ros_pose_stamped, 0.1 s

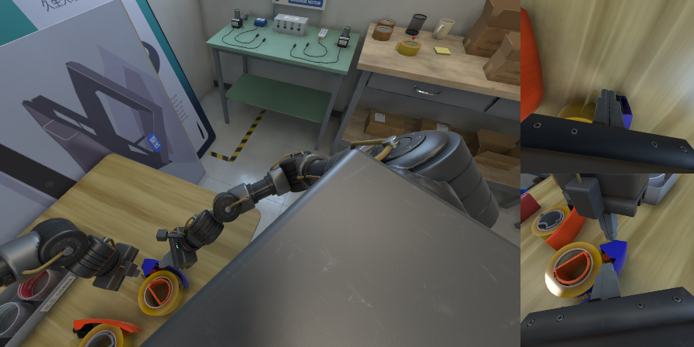R 410 68 73, 26 74 -62, 94 -33 1, 0. L 458 152 50, 1 0 -100, 57 -82 0, 0. Base. Camera 101 -50 758, 42 -39 -82, -69 -73 0
right_pose: {position: {x: 0.4097, y: 0.0676, z: 0.0731}, orientation: {x: -0.733, y: -0.524, z: -0.355, w: 0.249}}
right_gripper: {position: 0.0000}
left_pose: {position: {x: 0.4581, y: 0.1522, z: 0.0496}, orientation: {x: -0.955, y: -0.297, z: -0.003, w: 0.001}}
left_gripper: {position: 0.0000}
base: {forward: 0.0000, left: 0.0000, turn_left: 0.000}

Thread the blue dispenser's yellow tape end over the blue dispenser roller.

right_pose: {position: {x: 0.4091, y: 0.0659, z: 0.0632}, orientation: {x: -0.737, y: -0.527, z: -0.345, w: 0.244}}
right_gripper: {position: 0.0003}
left_pose: {position: {x: 0.4593, y: 0.1494, z: 0.0485}, orientation: {x: -0.955, y: -0.297, z: -0.002, w: 0.001}}
left_gripper: {position: 0.0002}
base: {forward: 0.0001, left: 0.0000, turn_left: 0.000}
